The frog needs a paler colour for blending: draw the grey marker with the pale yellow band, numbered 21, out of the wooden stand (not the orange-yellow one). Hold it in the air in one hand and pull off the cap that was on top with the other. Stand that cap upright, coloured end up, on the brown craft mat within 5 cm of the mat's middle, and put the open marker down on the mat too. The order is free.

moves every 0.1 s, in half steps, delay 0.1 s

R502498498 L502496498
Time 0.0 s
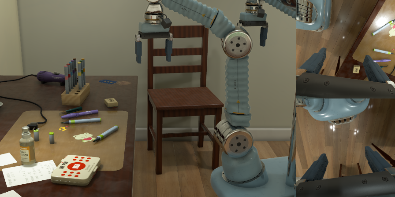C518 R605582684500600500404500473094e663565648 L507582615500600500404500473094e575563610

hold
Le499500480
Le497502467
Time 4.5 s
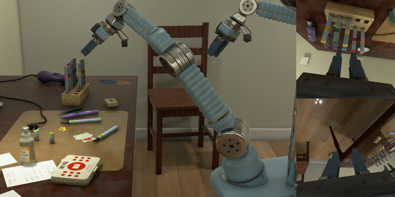C518 R564588674447584512442474423034e669564645 L438588678430571508489500401023e527580619

L479536505
L481534503
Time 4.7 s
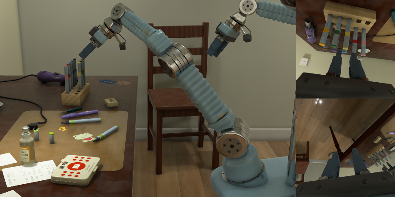C518 R564588674447584512442474423034e669564645 L435592678430571508489500401023e526582619

L484530501
L488526500
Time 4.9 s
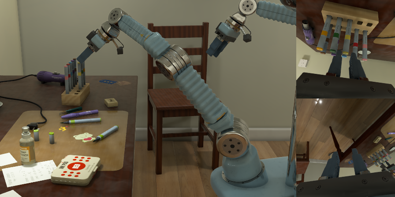C518 R564588674447584512442474423034e669564645 L433596679430571508489500401023e524583619

L492518501
L496510499
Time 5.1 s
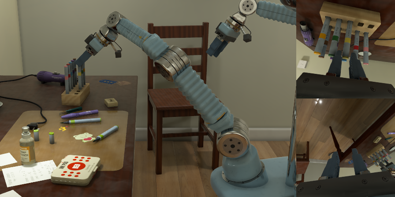C518 R564588674447584512442474423034e669564645 L431599679430571508489500401023e523584618

L498502500
hold
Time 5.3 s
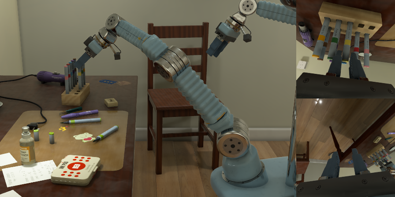C518 R564588674447584512442474423034e669564645 L430601679430571508489500401023e523584618

hold
hold
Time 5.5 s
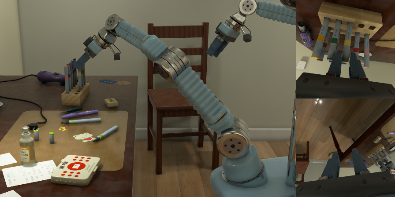C518 R564588674447584512442474423034e669564645 L430601679430571508489500401023e523584618

hold
hold
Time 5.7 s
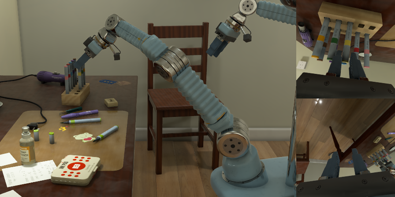C518 R564588674447584512442474423034e669564645 L430601679430571508489500401023e523584618

R502496498
hold
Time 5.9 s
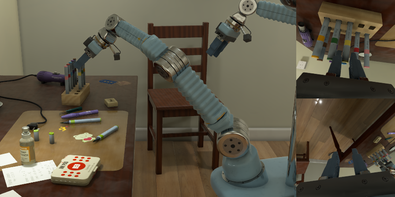C518 R564588674447584512442474423034e669564645 L430601679430571508489500401023e523584618

hold
hold
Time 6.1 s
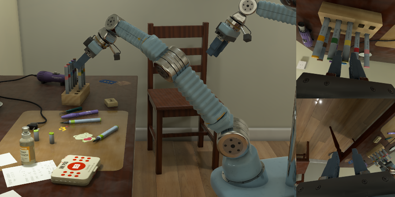C518 R564588674447584512442474423034e669564645 L430601679430571508489500401023e523584618

L502496498500500500477
hold
